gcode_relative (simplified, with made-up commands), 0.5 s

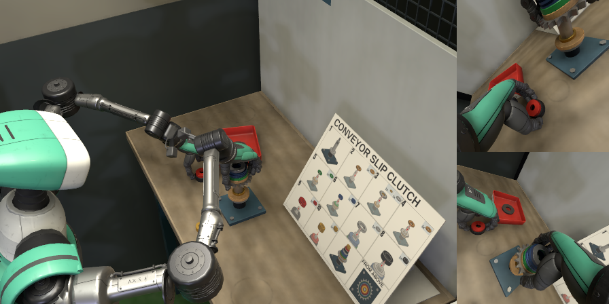R 593 22 118, 1 0 -100, 86 51 1, 70, tips 15 5 124, 21 90 125, 4 90 126, -13 82 121, -28 86 109. L 550 189 15, -1 0 -100, -99 17 1, 39, tips 15 -19 124, 23 -73 125, 6 -73 126, -10 -40 66, -21 -39 59. Base. Camera 179 -1015 1117, 28 72 -63, 91 -40 -6

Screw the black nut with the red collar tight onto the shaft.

T1 G91 G1 X0.1 Y0.3 Z-29.9 A0.0 B0.0 C0.0 S54.7
T2 G91 G1 X-0.1 Y0.1 Z-0.9 A0.0 B0.0 C0.0 S20.8
T2 M100 (thumb) 0.8 -11.9 -2.9
T2 M100 (index) 0.0 5.8 -1.0
T2 M100 (middle) -0.1 6.4 -2.3
T2 M100 (ring) 0.0 0.0 -3.1
T2 M100 (little) 0.7 -1.2 -3.4
